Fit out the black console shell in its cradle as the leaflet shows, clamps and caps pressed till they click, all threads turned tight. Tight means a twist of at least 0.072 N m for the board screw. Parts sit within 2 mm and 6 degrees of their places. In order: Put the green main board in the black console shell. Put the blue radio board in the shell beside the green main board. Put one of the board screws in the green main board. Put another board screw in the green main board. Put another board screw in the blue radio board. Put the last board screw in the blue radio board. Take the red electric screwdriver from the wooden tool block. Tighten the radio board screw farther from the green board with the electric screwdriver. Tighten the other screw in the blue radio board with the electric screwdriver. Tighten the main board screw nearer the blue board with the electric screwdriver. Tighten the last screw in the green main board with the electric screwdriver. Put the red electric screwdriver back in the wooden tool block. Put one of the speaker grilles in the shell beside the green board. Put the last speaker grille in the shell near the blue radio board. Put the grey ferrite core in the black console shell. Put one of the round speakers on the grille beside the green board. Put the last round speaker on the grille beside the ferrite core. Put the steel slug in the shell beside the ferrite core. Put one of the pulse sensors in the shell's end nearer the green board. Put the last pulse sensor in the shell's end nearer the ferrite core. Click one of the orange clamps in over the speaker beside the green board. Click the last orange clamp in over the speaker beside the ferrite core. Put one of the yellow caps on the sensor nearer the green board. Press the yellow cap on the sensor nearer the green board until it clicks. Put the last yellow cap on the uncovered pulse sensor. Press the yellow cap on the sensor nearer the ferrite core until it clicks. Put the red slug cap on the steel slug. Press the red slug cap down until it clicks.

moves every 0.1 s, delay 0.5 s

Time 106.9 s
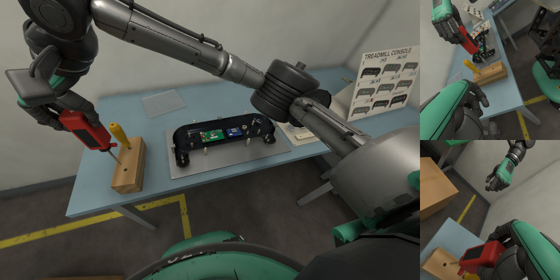C552 R439561310496598518401499484035t516521624i521572625m504572625r487569621l472568609e540545318 L373576278500600500413500451015t517475607i517432608m506457574r490459566l479461559e383517195 E485547

R545499526500502499500
R545498527500502499500t500541483e540500494
R545499527499502499500e539499492
R545499526499502499500
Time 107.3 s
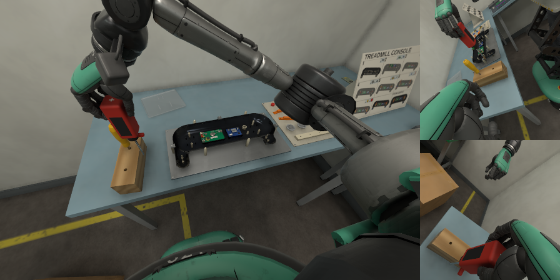C552 R456561320497598517401499487035t516521624i521572625m504572625r487569621l472568609e554548319 L373576278500600500413500451015t517475607i517432608m506457574r490459566l479461559e383517195 E485547

R545499526500502499500
R545498526500502499500
R545499527500502499500
R545499527500502499500
